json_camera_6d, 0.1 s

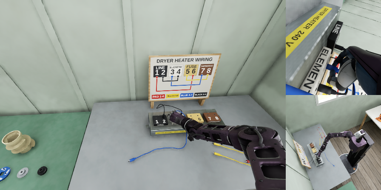R 195 122 791, 14 -27 95, -98 -17 10, 1, tips 13 29 89, 15 48 92, 5 38 52, -8 36 47, -18 35 43. Base. Head -3 42. Camera 1536, 0 -74 -67
{"arm": {"position": [0.195, 0.122, 0.791], "rotation": [-0.139, 0.947, 0.290, -0.980, -0.174, 0.099], "gripper": 0.001, "thumb": [0.013, 0.029, 0.089], "index": [0.015, 0.048, 0.092], "middle": [0.005, 0.038, 0.052], "ring": [-0.008, 0.036, 0.047], "little": [-0.018, 0.035, 0.043]}, "base": [0.000, 0.000, 0.000], "head": [-0.055, 0.735]}

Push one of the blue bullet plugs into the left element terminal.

{"arm": {"position": [0.195, 0.122, 0.792], "rotation": [-0.123, 0.951, 0.285, -0.981, -0.161, 0.111], "gripper": 0.000, "thumb": [0.014, 0.033, 0.087], "index": [0.016, 0.042, 0.089], "middle": [0.005, 0.038, 0.052], "ring": [-0.008, 0.035, 0.048], "little": [-0.018, 0.035, 0.043]}, "base": [0.000, 0.000, 0.000], "head": [-0.055, 0.735]}
